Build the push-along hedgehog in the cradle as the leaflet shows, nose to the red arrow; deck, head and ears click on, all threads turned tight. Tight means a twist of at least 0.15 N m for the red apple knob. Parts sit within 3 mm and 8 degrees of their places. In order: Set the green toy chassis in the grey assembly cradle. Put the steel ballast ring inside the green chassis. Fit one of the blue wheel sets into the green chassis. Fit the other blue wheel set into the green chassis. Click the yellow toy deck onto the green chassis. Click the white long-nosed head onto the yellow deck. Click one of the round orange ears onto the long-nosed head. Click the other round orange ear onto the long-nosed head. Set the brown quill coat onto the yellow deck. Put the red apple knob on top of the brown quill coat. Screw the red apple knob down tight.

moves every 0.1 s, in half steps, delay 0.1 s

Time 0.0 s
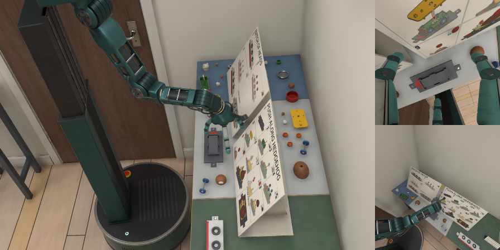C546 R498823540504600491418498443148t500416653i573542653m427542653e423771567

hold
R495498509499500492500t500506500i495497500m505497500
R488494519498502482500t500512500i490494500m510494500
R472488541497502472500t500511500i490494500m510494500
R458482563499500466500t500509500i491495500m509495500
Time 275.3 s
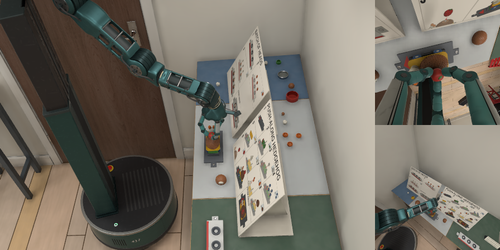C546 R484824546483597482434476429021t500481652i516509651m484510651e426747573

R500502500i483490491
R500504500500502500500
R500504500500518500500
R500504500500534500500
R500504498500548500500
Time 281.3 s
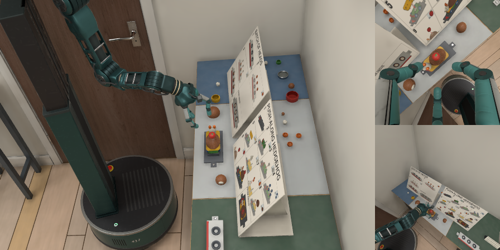C546 R473805551533593483408528473069t500457652i537521652m463521652e384771592

done
